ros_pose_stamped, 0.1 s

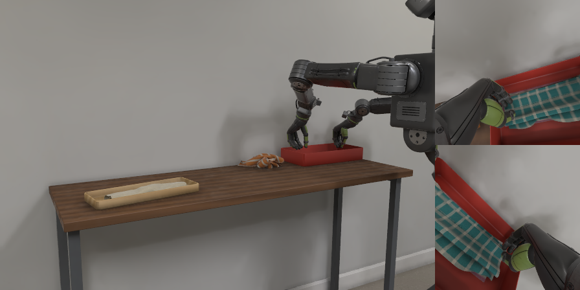R 630 -160 59, 3 -3 -100, 99 14 3, 2, tips 15 41 122, 21 57 125, 4 58 124, -12 61 122, -28 63 109. L 615 85 80, -17 -26 -95, -95 -23 23, 13, tips 15 -33 125, 21 -61 125, 4 -61 126, -12 -62 122, -27 -64 109. Base. Camera -851 1285 376, 88 -45 -16, -46 -89 0
right_pose: {position: {x: 0.6300, y: -0.1596, z: 0.0586}, orientation: {x: 0.655, y: 0.755, z: -0.001, w: 0.022}}
right_gripper: {position: 0.0021}
right_thumb: {thumb_x: 0.0155, thumb_y: 0.0406, thumb_z: 0.1221}
right_index: {index_x: 0.0207, index_y: 0.0569, index_z: 0.1245}
right_middle: {middle_x: 0.0038, middle_y: 0.0584, middle_z: 0.1242}
right_ring: {ring_x: -0.0124, ring_y: 0.0614, ring_z: 0.1219}
right_little: {little_x: -0.0275, little_y: 0.0631, little_z: 0.1093}
left_pose: {position: {x: 0.6152, y: 0.0851, z: 0.0802}, orientation: {x: 0.783, y: -0.601, z: 0.011, w: 0.156}}
left_gripper: {position: 0.0131}
left_thumb: {thumb_x: 0.0152, thumb_y: -0.0327, thumb_z: 0.1246}
left_index: {index_x: 0.0211, index_y: -0.0608, index_z: 0.1252}
left_middle: {middle_x: 0.0039, middle_y: -0.0608, middle_z: 0.1256}
left_ring: {ring_x: -0.0125, ring_y: -0.0618, ring_z: 0.1219}
left_little: {little_x: -0.0273, little_y: -0.0637, little_z: 0.1095}
base: {forward: 0.0000, left: 0.0000, turn_left: 0.000}

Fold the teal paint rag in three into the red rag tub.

right_pose: {position: {x: 0.6284, y: -0.1585, z: 0.0619}, orientation: {x: 0.656, y: 0.755, z: 0.004, w: 0.025}}
right_gripper: {position: 0.0130}
right_thumb: {thumb_x: 0.0152, thumb_y: 0.0326, thumb_z: 0.1244}
right_index: {index_x: 0.0211, index_y: 0.0611, index_z: 0.1256}
right_middle: {middle_x: 0.0038, middle_y: 0.0605, middle_z: 0.1250}
right_ring: {ring_x: -0.0124, ring_y: 0.0619, ring_z: 0.1220}
right_little: {little_x: -0.0276, little_y: 0.0630, little_z: 0.1093}
left_pose: {position: {x: 0.6146, y: 0.0836, z: 0.0830}, orientation: {x: 0.776, y: -0.615, z: 0.010, w: 0.139}}
left_gripper: {position: 0.0126}
left_thumb: {thumb_x: 0.0154, thumb_y: -0.0328, thumb_z: 0.1247}
left_index: {index_x: 0.0211, index_y: -0.0611, index_z: 0.1248}
left_middle: {middle_x: 0.0039, middle_y: -0.0603, middle_z: 0.1251}
left_ring: {ring_x: -0.0125, ring_y: -0.0623, ring_z: 0.1219}
left_little: {little_x: -0.0274, little_y: -0.0636, little_z: 0.1095}
